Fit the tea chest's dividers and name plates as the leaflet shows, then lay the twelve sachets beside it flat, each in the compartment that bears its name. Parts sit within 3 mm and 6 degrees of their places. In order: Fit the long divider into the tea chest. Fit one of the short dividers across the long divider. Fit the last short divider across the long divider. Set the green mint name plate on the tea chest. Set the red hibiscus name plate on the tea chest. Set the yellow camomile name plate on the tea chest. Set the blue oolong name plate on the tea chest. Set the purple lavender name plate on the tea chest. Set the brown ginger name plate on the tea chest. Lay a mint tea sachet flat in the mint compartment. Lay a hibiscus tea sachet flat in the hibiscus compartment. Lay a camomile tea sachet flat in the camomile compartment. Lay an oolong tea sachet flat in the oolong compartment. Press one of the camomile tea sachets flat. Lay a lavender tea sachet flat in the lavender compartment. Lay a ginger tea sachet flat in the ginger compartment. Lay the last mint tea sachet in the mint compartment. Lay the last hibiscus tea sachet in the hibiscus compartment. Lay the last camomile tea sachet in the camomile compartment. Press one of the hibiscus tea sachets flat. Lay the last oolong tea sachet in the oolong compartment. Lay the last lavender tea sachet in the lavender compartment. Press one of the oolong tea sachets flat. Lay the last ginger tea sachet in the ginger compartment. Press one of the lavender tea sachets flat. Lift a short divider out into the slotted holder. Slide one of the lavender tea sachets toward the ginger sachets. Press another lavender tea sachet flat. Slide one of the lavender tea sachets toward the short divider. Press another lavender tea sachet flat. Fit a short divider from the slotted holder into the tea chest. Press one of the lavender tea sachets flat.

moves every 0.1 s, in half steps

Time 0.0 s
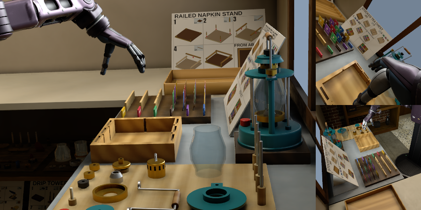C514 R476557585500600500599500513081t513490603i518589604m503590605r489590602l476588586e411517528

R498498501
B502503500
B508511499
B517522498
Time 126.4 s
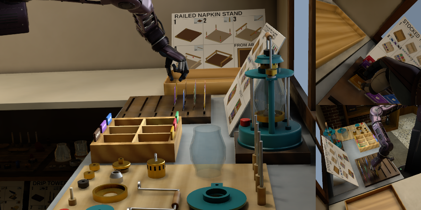C514 R514586690494600500599506490015t512526605i520553605m505553605r492534556l482533550e480508633

R500530500499498503500t500505500i500495500m500496500
R498520501t500505500i500495500m500495500
Rt500505500i500495500
Rt500505500i500495500m500495500
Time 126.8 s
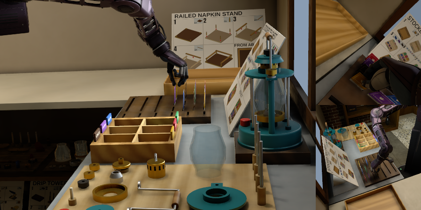C514 R514589690493600500599507491003t512531605i520547606m505547605r492534556l482533550e479511634

Rt500505500i500494500m500495500
Rt500502500i500496500m500495500
R497496499t500504499i499498499m500499500
R497484499t501509497i498497498m500498498r500500498l500500498
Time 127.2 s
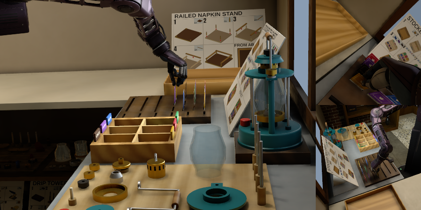C514 R514589690493600500599507491000t512531605i520544606m505545606r492534556l482533550e479511633

R497466499t501511496i499498498
R497442499t501513496i499496498m500496498r500500497e505462485
R497426495t501511497l501500498e505452478
R494408480t502511497r500500498e504444462
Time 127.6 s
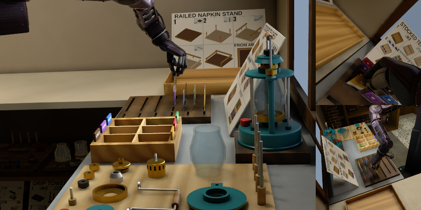C514 R514578689493600500599507491000t511532605i519542605m506545605r492534553l482533548e480505631

R490398459
R483408430i500498499m499494497r500500498l500500498e492428422
R478432407499502503500e484440405
R475462390e475462390
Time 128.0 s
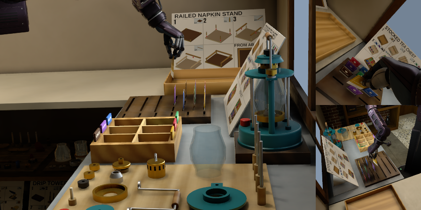C514 R511563675493600501599507490000t511532605i520542605m505545605r492534551l482533546e479493617

R474488381t503512496m500495498r500501498l500501499e466492384
R473502377
R473510377
R472512380499500503500
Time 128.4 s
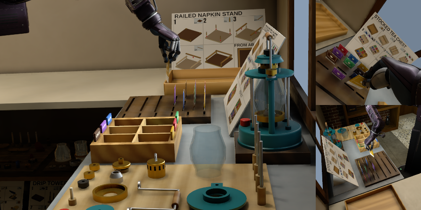C514 R507563652492600501599508490000t512532605i520542605m506545606r492534549l482534545e472493595

R472512380i500499499r499501499l500501499
R472512380499502503500
R472512380
R474512379
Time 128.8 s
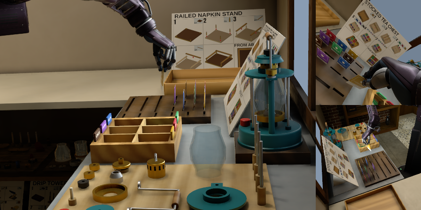C514 R502565629491600501599509489000t512532605i520542605m506545606r491535548l482535544e457498575

R474512379
R474512379499500503500
R475514380
R475512380t504512496m499494497
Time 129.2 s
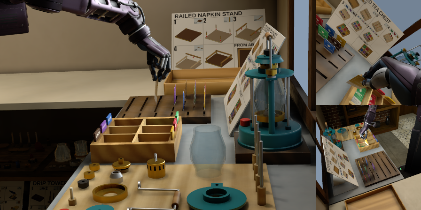C514 R498568606490599501599510490000t512532605i520542605m506545606r491535548l482535544e436504561

R475512380498502501500
R474512379
R474514379e416504480
R476514382e428506487
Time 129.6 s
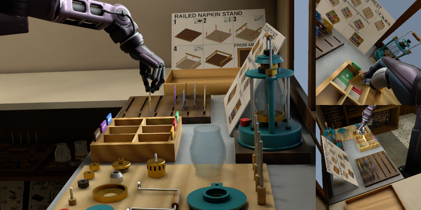C514 R493570582489599501599511489000t513532605i520542606m506545606r491535548l482535544e418505555

R478514388501500502500
R478518393
R479520401498502501500
R485524424
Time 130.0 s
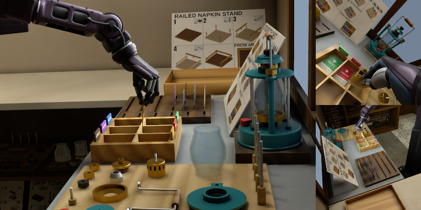C514 R490573564489599502599512488000t513532605i520542606m506545605r491535548l482535544e409504554

R489524450498500501500
R495518474
hold
hold
